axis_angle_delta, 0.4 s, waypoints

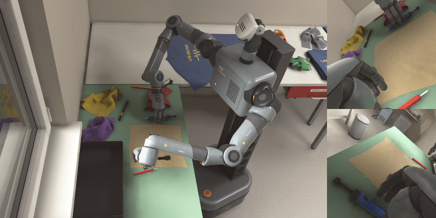R 379 -194 806, 0 0 -100, 32 95 0, 45, tips 17 16 123, 26 77 125, 6 77 124, -15 78 121. L 622 83 856, 1 0 -100, 18 98 0, 32, tips 17 -22 124, 26 -71 124, 6 -71 124, -15 -71 121. Base. Camera 1052 847 2133, -39 -58 -72, -87 48 8

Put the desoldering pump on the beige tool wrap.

right position: 0.1 0.0 -1.1; rotation: -0.46 -0.83 0.30 0.1; thumb: 0.0 0.0 0.0; index: 0.0 -0.1 0.0; middle: 0.0 0.0 0.0; ring: 0.0 0.0 0.0
left position: 0.0 0.0 0.0; gripper: 3.2; thumb: 0.0 0.0 0.0; index: 0.0 0.0 0.0; middle: 0.0 -0.1 0.0; ring: 0.0 0.0 0.0
